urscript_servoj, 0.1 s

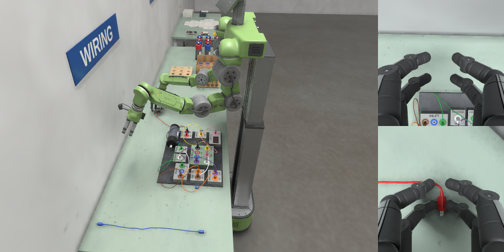R joints 18 -11 62 31 47 -85 49, 556 -255 825, 29 28 -91, 69 -73 0, 14, tips 18 -16 146, 18 14 145, -18 14 145, -18 -14 145. L joints 20 -16 89 47 49 -120 113, 569 335 1087, 41 0 -91, 0 -100 0, 30, tips 18 23 147, 18 -23 147, -18 -23 147, -18 23 146. Torso joints 785. Base. Camera 164 1415 1925, 7 -80 -59, -100 -8 0
servoj([0.3099, -0.1873, 1.0903, 0.5385, 0.8189, -1.4909, 0.8480]) # right
rq_move(227) # right
set_thumb([0.018, -0.016, 0.146]) # right
set_index([0.018, 0.014, 0.145]) # right
set_middle([-0.018, 0.014, 0.145]) # right
set_ring([-0.018, -0.014, 0.145]) # right
servoj([0.3427, -0.2719, 1.5529, 0.8126, 0.8493, -2.0912, 1.9804]) # left
rq_move(195) # left
set_thumb([0.018, 0.023, 0.147]) # left
set_index([0.018, -0.023, 0.147]) # left
set_middle([-0.018, -0.023, 0.147]) # left
set_ring([-0.018, 0.023, 0.146]) # left
set_torso([0.785])
set_base([0.000, 0.000, 0.0000])

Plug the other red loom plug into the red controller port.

servoj([0.3082, -0.1805, 1.0730, 0.5358, 0.8133, -1.4721, 0.8367]) # right
rq_move(213) # right
set_thumb([0.018, -0.018, 0.146]) # right
set_index([0.018, 0.019, 0.147]) # right
set_middle([-0.018, 0.020, 0.147]) # right
set_ring([-0.018, -0.020, 0.148]) # right
servoj([0.3419, -0.2694, 1.5517, 0.8108, 0.8486, -2.0912, 1.9808]) # left
set_base([0.000, 0.000, -0.0002])
